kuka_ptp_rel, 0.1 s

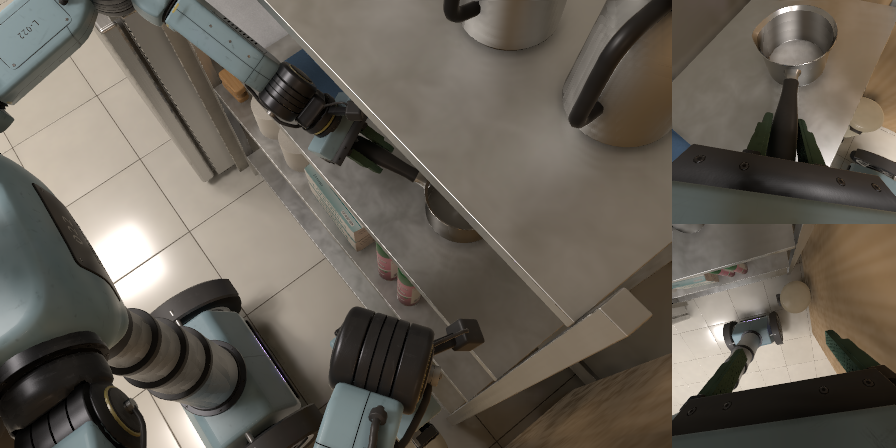R joints 1 114 13 123 118 -88 35, 304 -379 264, 0 0 -100, 0 -100 0, 110. L joints 100 13 -125 87 -112 19 -158, 553 -48 68, 43 -54 -72, -90 -35 -27, 31. Torso joints 351. Camera 267 -439 908, 16 37 -92, 80 -59 -10

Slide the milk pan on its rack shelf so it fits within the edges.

R: PTP_REL {A1 -0.07, A2 0.06, A3 0.06, A4 0.01, A5 0.04, A6 0.04, A7 0.03}
L: PTP_REL {A1 -0.01, A2 0.04, A3 0.01, A4 0.00, A5 0.08, A6 -0.02, A7 -0.11}
L: GRIP(0.0)
